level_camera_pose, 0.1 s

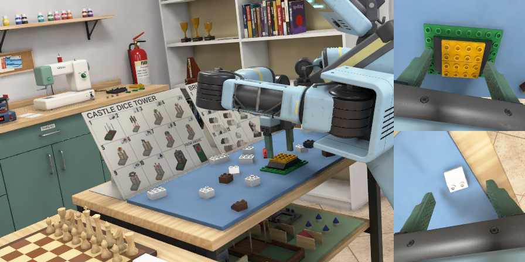R 387 445 1854, 0 100 1, 90 0 43, 78. L 210 441 1460, -1 100 1, 81 0 59, 78. Base. Camera 1328, -3 23 97, 99 12 0
R597611714500600501590500543078 L552610615499600501581500559078 B500500500

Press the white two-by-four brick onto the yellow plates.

L545610620500600501593500536078
